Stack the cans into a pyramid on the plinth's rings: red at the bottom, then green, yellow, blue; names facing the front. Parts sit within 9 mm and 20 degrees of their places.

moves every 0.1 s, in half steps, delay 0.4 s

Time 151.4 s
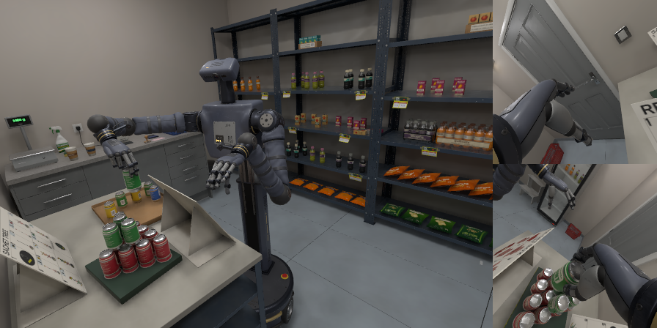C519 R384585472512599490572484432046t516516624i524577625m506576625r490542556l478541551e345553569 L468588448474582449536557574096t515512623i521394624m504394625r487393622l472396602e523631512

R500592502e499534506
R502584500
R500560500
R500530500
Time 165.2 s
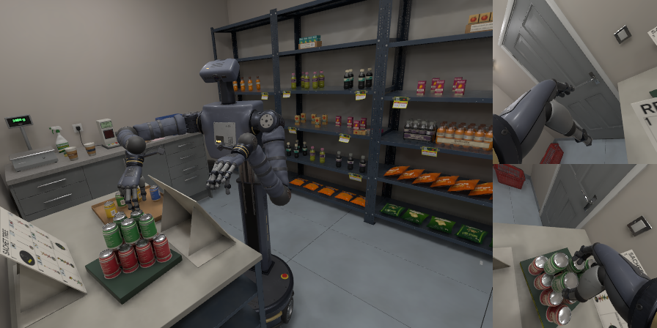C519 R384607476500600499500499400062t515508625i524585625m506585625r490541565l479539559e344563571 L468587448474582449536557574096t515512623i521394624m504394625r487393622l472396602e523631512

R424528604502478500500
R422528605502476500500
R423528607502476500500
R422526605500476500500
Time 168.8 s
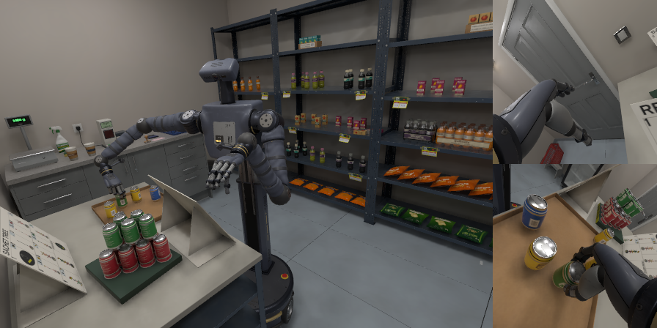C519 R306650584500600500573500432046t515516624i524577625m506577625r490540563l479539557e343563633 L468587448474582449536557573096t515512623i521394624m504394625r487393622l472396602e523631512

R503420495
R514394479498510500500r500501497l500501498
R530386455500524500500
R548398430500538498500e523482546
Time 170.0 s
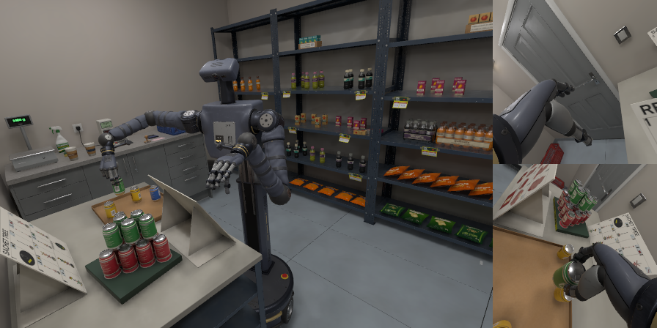C519 R326617552500600501523501403046t515516624i524577625m506577625r490542557l478541551e349556645 L468587448475582449536557573096t515512623i521394624m504394625r487393622l472396602e523631512

R561500403498552500500
R563500396498556500500
R567496391498558500500e471536361
R568496389498560500500e483536340
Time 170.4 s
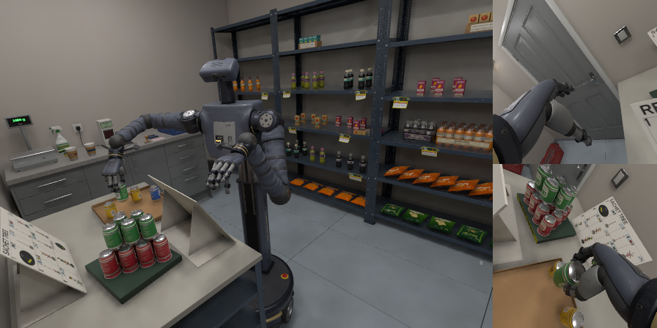C519 R341617529500600501482501402046t515516624i524577625m506577625r490542556l478541551e343559635 L468587448475582449536557573096t515512623i521394624m504394625r487393622l472396602e523631512

R568496387498560502500
R570500389500560500500
R565498396500556500500
R559498407500550500500e552514349
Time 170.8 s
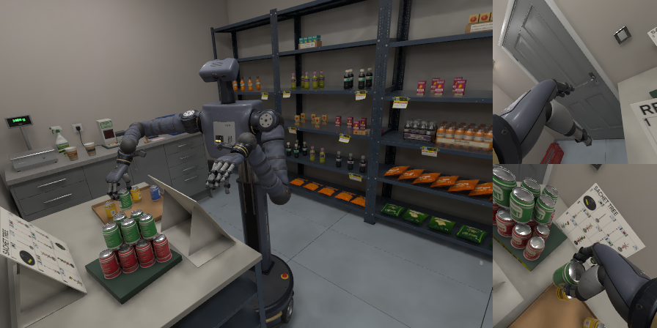C519 R355617506500600500443500418046t515516624i524576625m506577625r490542556l478541551e338568606 L468587448475582449536557573096t515512623i521394624m504394625r487393622l472396602e523631512

R546500432500538500500
R527498462500522500500
R510498486500510500500
hold
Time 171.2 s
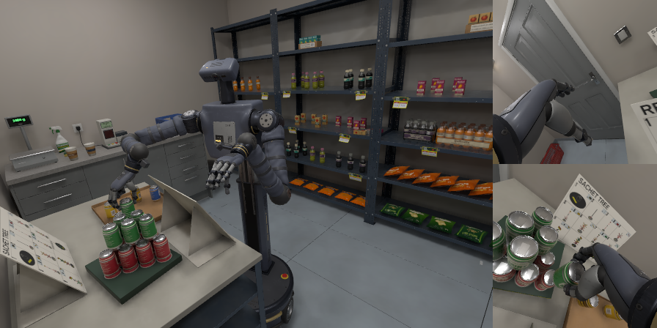C519 R369617484500600500416500446046t515516624i524577625m506577625r490542556l478541551e345574570 L468587448475582449536557574096t515512623i521394624m504394625r487393622l472396602e523631512

hold
hold
R502500500
hold
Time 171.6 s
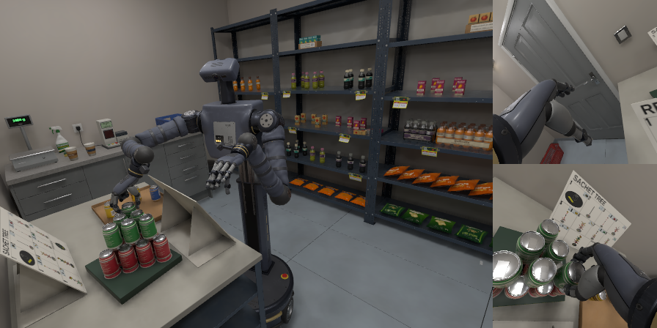C519 R371617481500600500412500452046t515516624i524577625m506577625r490542556l478541551e350574562 L468587448474582449536557573096t515512623i521394624m504394625r487393622l472396602e523631512

hold
R500500502
hold
hold
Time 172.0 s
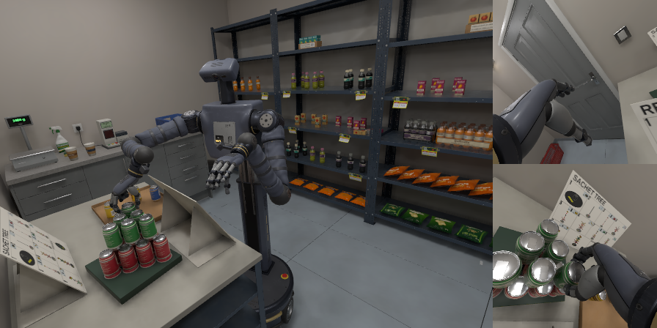C519 R371617481500600500412500452046t515516624i524577625m506577625r490542556l478541551e350574562 L468587448474582449536557573096t515512623i521394624m504394625r487393622l472396602e523631512

R502500500
R502506498
R502514498
R502514498
R502512498t502520496i499489498m500490498r500501500
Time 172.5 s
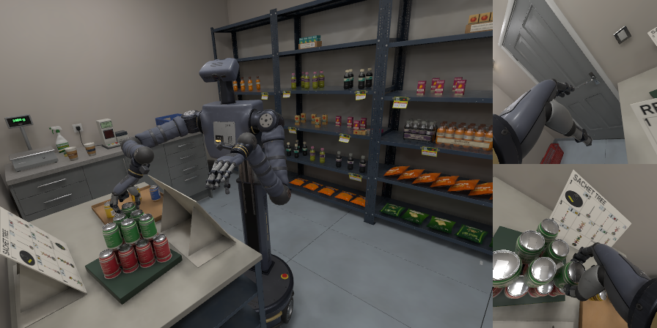C519 R371617481500600500412500452046t515516624i524577625m506577625r490542556l478541551e350575562 L468587448474582449536557573096t515512623i521394624m504394625r487393622l472396602e523631512

R502508498t501507499i500496499m500496499
R500506500t500499500i500501500m500501500r500499500
Rt500498500i500502500m500502500r500499500
R500502502t500497500i500504500m500503500
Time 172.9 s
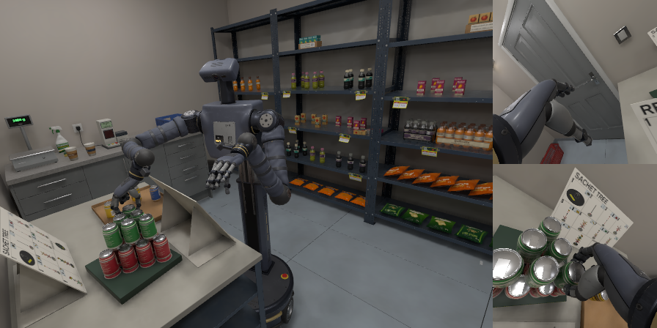C519 R371620480500600500412500452046t515516624i524577625m506577625r490542556l478541551e350576562 L468587448474582449536557573096t515512623i521394624m504394625r487393622l472396602e523631512

Rt500497500i500504500m500504500
Rt500496500i499505500m500505500r500500503l500500503
Rm500503500r500499504l500499503
Rt500499500i500501500m500501500r500499508l501498506
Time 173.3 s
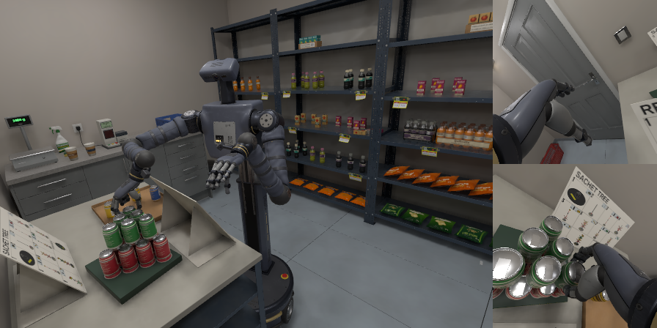C519 R371621480500600500412500452051t515513624i524579625m506579625r490542556l478541551e350577562 L468587448474582449536557573096t515512623i521394624m504394625r487393622l472396602e523631512

R500490500t500498500i500502500m500502500l500499504
R500476500l500500503
R500456500r500500502l500500502
R498440502500498500500
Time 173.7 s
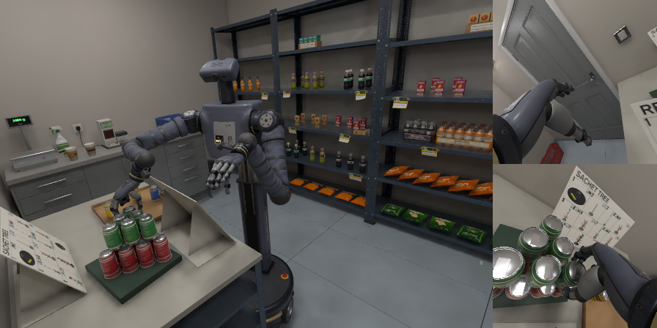C519 R371621480500600500412500452059t515510624i523584625m506583625r490541560l478541553e350577562 L468587448474582449536557573096t515512623i521394624m504394625r487393622l472396602e523631512

R490450512500488502500r500500501
R475482529500476500500l501500501e471480548
R453512552500456500500
R433528576500434500500
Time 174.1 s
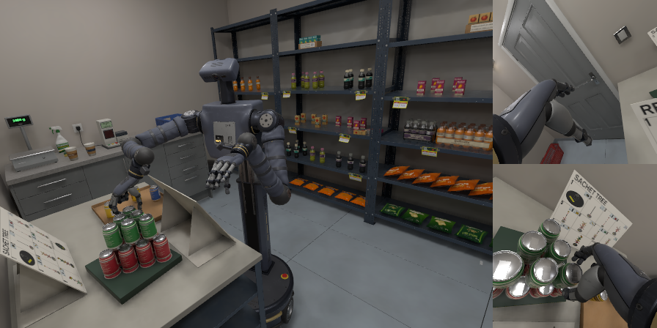C519 R371614480500600500412500452062t515508624i524585625m506585625r490540565l478540558e350573561 L468587448474582449536557573096t515512623i521394624m504394625r487393622l472396602e523631512

R422536590500422500500l500499501
R419538595502418498500
R425536588500422498500e492472646
R435530574498434498500e502470614
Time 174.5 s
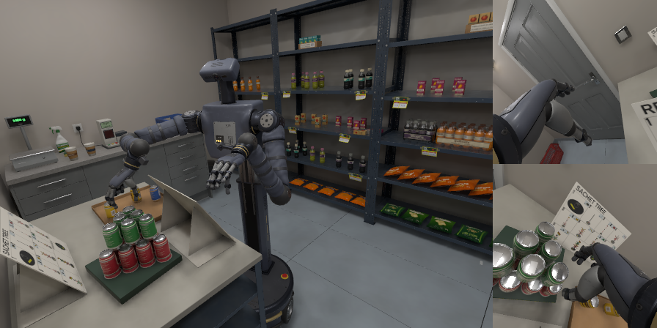C519 R364612488500600500427500431062t515508624i524585625m506585625r490540566l479540559e341571581 L468587448474582449536557574096t515512623i521394624m504394625r487393622l472396602e523631512

R440526567500442500500
R441526562500442500500
R443526562500442500500
R443526562500444500500
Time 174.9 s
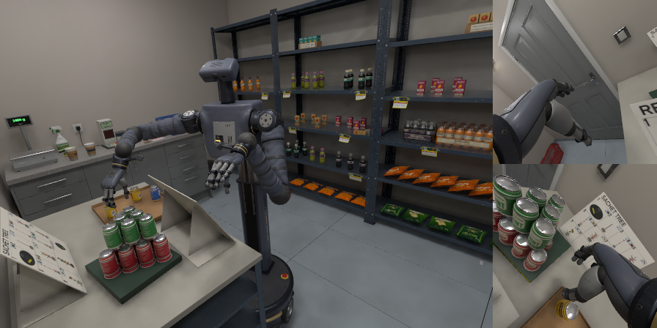C519 R346621509500600500482500402062t515508624i524585625m506585625r490540566l479539560e338566612 L468587448474582449536557573096t515512623i521394624m504394625r487393622l472396602e523630512

R442528566500442500500
R440528569500438500500
R437530573500432500500
R430532579500424500500
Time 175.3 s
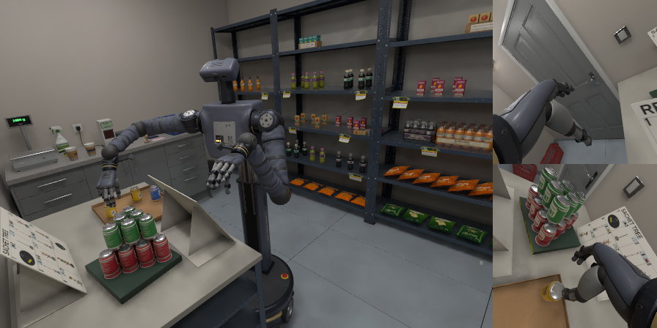C519 R333626523500600501523501403062t515508624i524585625m506585625r490540566l479539560e340565622 L468587448474582449536557573096t515512623i521394624m504394625r487393622l472396602e523631512

R423536586500420500500
R426534582500424500500
R440530571500436500500
R462520546502456502500
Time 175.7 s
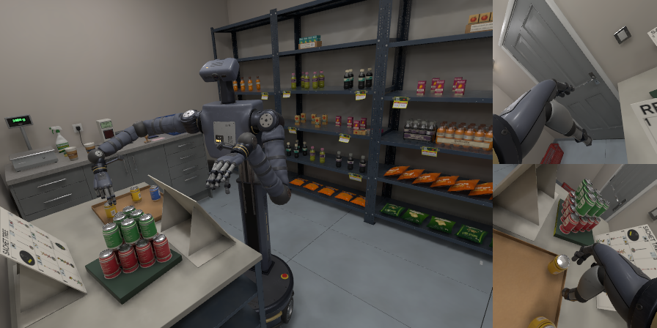C519 R321632536500600500561500421062t515508624i524585625m506585625r490540566l479539560e339568620 L468587448474582449536557573096t515512623i521394624m504394625r487393622l472396602e523631512

R480508524502476502500e498502470
R493502507502490502500e499496484
hold
hold
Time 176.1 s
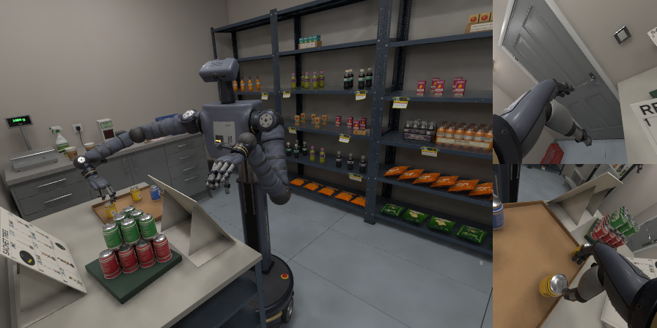C519 R306639553501600499593499463062t515508624i524585625m506585625r490540566l479539560e339573609 L468587448474582449536557573096t515512623i521394624m504394625r487393622l472396602e523631512

R500504500
R500524500
R500544500t500501500i500499500
R500548500m500499500
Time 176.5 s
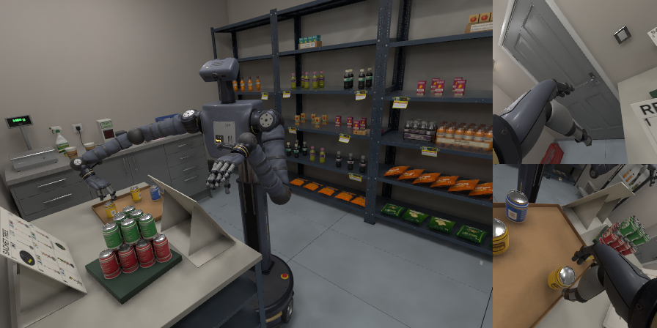C519 R305639554500600500594500467062t515508624i524585625m506585625r490540566l479539560e338572607 L468587448474582449536557573096t515512623i521394624m504394625r487393622l472396602e523630513

R500538500t500504500i500496500m500496500
R500522500t500512500i500488500m500488500
R502510500t500512500i500488500m500488500
Rt500511500i500492500m500489500
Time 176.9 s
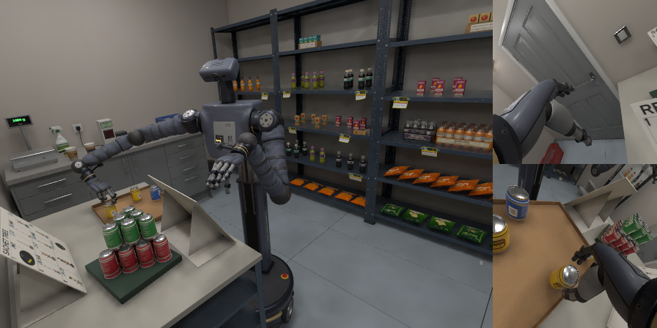C519 R305646554500600500594500467062t515508624i524585625m506585625r490540566l479539560e339576604 L468587448474582449536557573096t515512623i521394624m504394625r487393622l472396602e523630513

R500502500t500504499i500499499m500499499
Rt501515498i499495499m500495498r500500498l500501498
Rt502525495i499490498m499491496r500500497l501500497
Rt502526494i499488498m499488496l501501497
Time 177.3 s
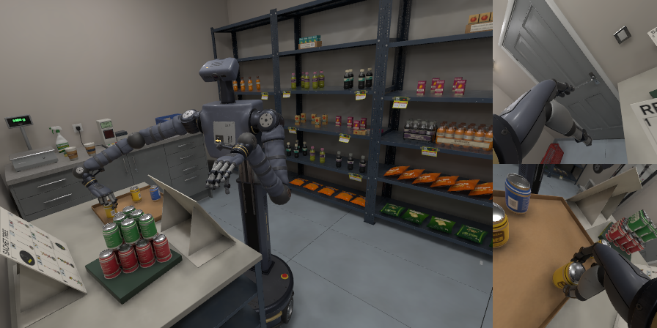C519 R305650554500600500594500467047t515514625i524576626m506576626r490540566l479539560e339577603 L468587448474582449536557573096t515512623i521394624m504394625r487393622l472396602e523630513

Rt502527494i498486498m500487497r500500497l501501497
R500492500r500500497
R500478500l500500498
R500448500r500500497l500500498
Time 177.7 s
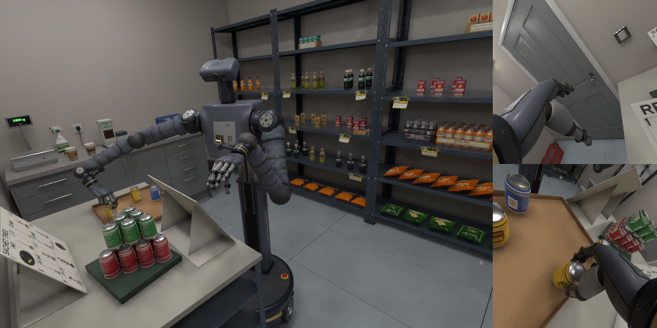C519 R305650554500600500594500467045t515516624i524577625m506577625r490540563l479539557e339577603 L468587448474582449536557573096t515512623i521394624m504394625r487393622l472396602e523630513

R502412500
R509388492500506500500m500487496r500501497l500501498
R521378480500514500500e495454538
R540378456500530500500e498452543
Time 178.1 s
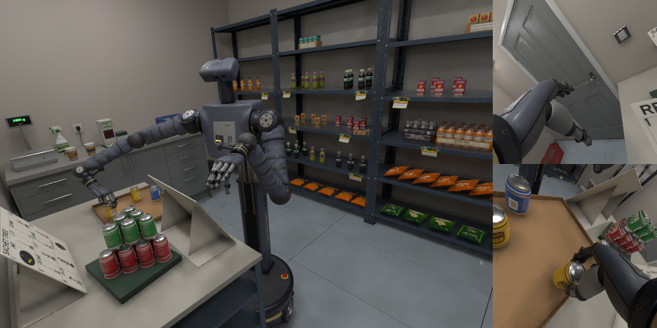C519 R305647554500600500594500467045t515516624i524577625m506576625r490540561l479540555e339575605 L468587448475582449536557573096t515512623i521394624m504394625r487393622l472396602e523630513

R564380429500550500500r500501498l500501498
R582384409500564498500
R590386399500570498500
R594408396500572498500r499501499
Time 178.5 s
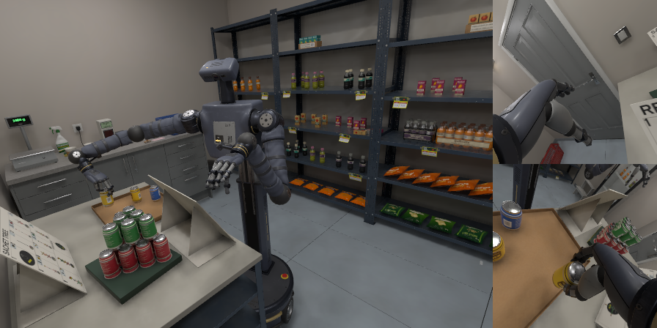C519 R308623551499600500591501460045t515516624i524577625m506576625r490541558l478541552e338565614 L468587448475582449536557573096t515512623i521394624m504394625r487393622l472396602e523631512

R594444394498572500500
R592476395498572500500
R590492397498570498500
R589500399498570498500
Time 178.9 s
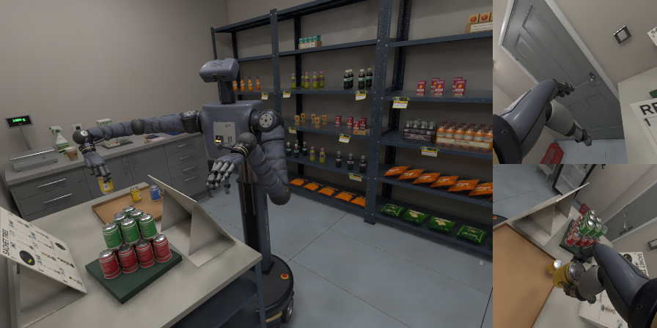C519 R328597529499600501558501418045t515516624i524577625m506576625r490542556l478542551e339561619 L468587448475582449536557573096t515512623i521394624m504394625r487393622l472396602e523631512

R588502397498570500500e494492407
R590500395498570500500
R592498395498570500500
R592500395500572500500
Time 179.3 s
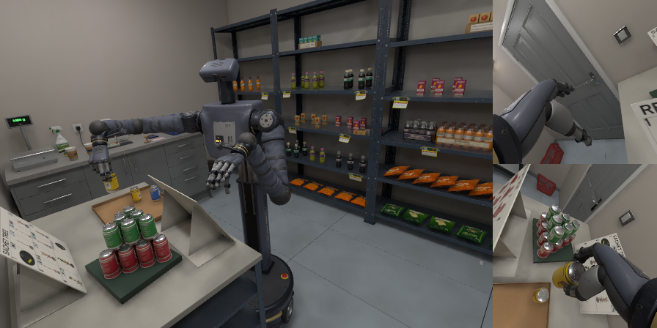C519 R347594508500600501509501400045t515516624i524577625m506576625r489542556l478542551e337560609 L468587448475582449536557573096t515512623i521394624m504394625r487393622l472396602e523631512

R591500393500572500500e554488329
R590500397498570502500e576484333
R586498406498566502500e591484348
R571500423500556500500e587492381
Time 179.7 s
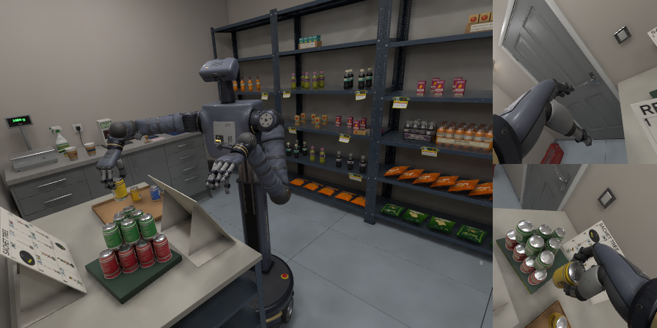C519 R366594485500600501459501409045t515516624i524577625m506576625r489542556l478542551e340559580 L468587448475582449536557573096t515512623i521394624m504394625r487393622l472396602e523630513

R544498453500536500500e563494427 Le500500498
R521500480500516500500e534496465
R503500495498506500500 Le497504494
hold
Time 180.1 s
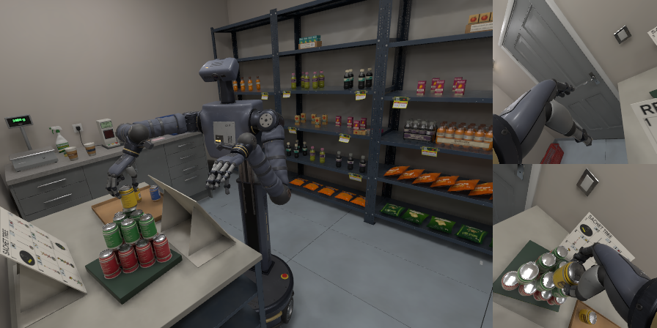C519 R384594465500600500422500438045t515516624i524577625m506576625r489542556l478542551e358556548 L468587448475582449536557574096t515512623i521394624m504394625r487393622l472396602e524630513

R500498502
hold
hold
R500508500
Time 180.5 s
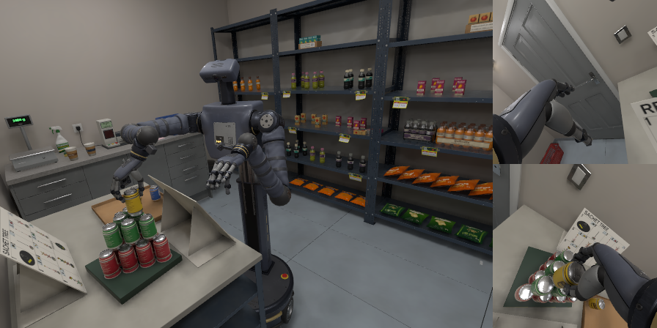C519 R386594462500600500417500445045t515516624i524577625m506576625r489542556l478542551e362555544 L468587448475582449536557573096t515512623i521394624m504394625r487393622l472396602e523631512

R498516500
R498516500
R498512500t501520496i499489498m500490497
R500508500t500507499i500496499m500497499
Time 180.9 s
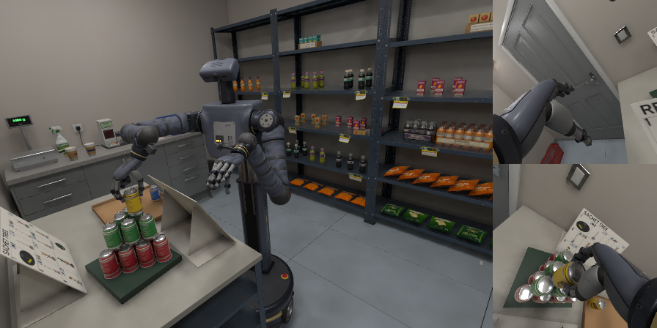C519 R387595462500600500417500444045t515516624i524577625m506576625r489542556l478542551e362555544 L468587448474582449536557574096t515512623i521394624m504394625r487393622l472396602e523631512

R502504502t500499500i500501500m500501500
Rt500498500i500502500m500502500
R500502500t500497500i499503500m500503500
R500502500502500500500t500496500i500504500m500504500
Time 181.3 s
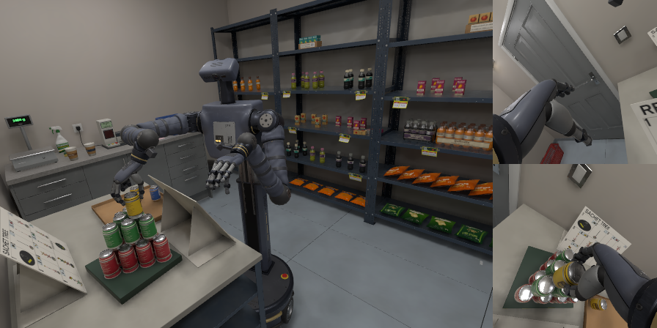C519 R386598462500600500417500444046t515516624i524577625m506576625r489542556l478542551e362557544 L468587448474582449536557573096t515512623i521394624m504394625r487393622l472396602e523631512

Rt500495500i500505500m500505500r500500503l500498504
R500500500t500497500i500503500r500499503l500499503
Rt500500499i500501500m500501500r500498507l501498506
R500490500t500499500i500502500m500502500r500499504l501499503
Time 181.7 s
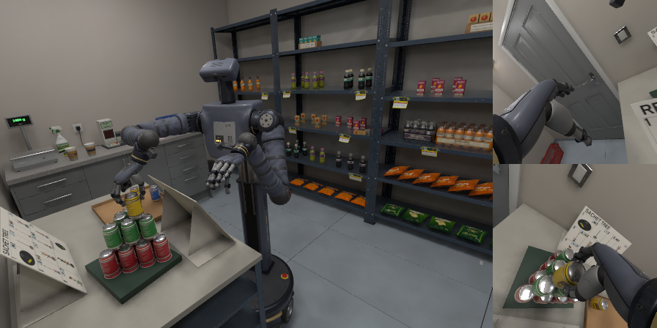C519 R387598462500600500417500444053t515512624i524580625m506580625r489542556l478542551e362557544 L468587448474582449536557573096t515512623i521394624m504394625r487393622l472396602e523631512

R500474502m500502500r500499503
R500454502r500500502l500500502
R501438504500498500500
R489458514500492500500r500500502
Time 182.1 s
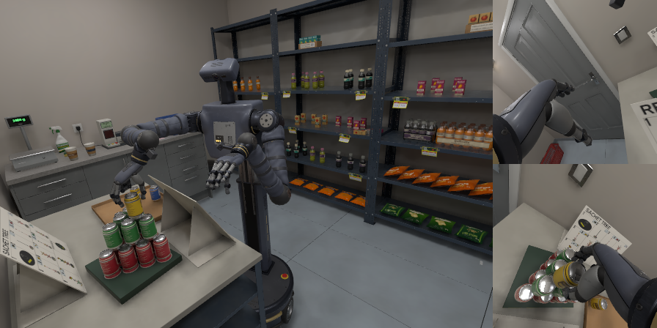C519 R387598462500600500417500444058t515510624i524583625m506583625r490541562l478539556e362557544 L468587448474582449536557573096t515512623i521394624m504394625r487393622l472396602e523631512

R472500532500484500500r500500502l501500502
R451540554500474500500
R435564574500466500500r500500502e422534603
R425574586500460500500e422532625
